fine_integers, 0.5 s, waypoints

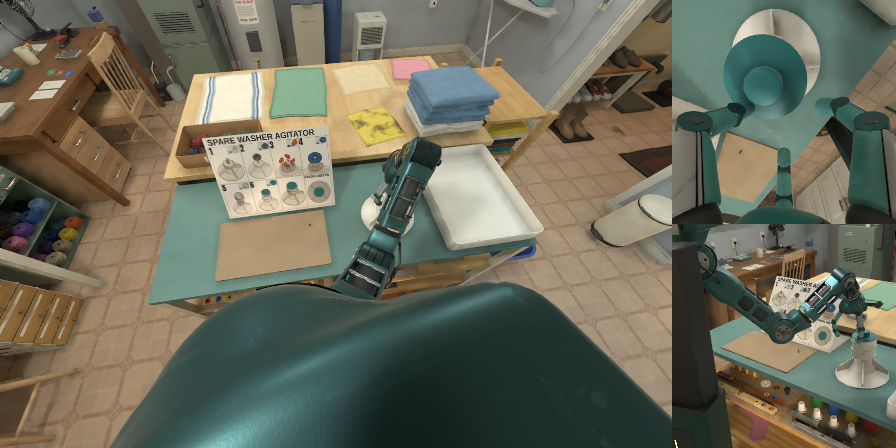R 382 -415 187, 1 0 -100, -91 42 -1, 81, tips 0 -47 152, 43 25 152, -43 25 152. Camera 86 -33 767, 43 -26 -86, -51 -86 0
38158,-41478,18666,-16914,26447,-112,8112,0,-4709,15200,4313,2490,15214,-4303,2485,15227

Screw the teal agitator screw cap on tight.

37376,-47006,18394,-16951,26453,1,8441,0,-5082,15297,4307,2463,15209,-4312,2481,15227
